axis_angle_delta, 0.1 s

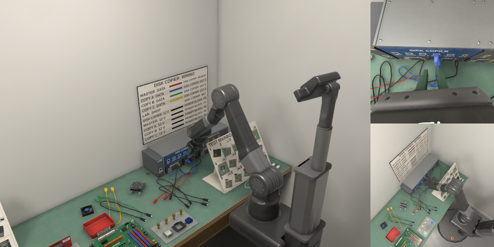R 663 -58 130, 50 4 -86, 11 -99 2, 21. Base. Camera -664 1061 1189, 69 -57 -44, -65 -76 -4

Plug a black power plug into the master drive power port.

position: -0.9 1.7 -0.5; rotation: -0.01 0.05 1.00 12.6
base: 0.0 0.0 0.0
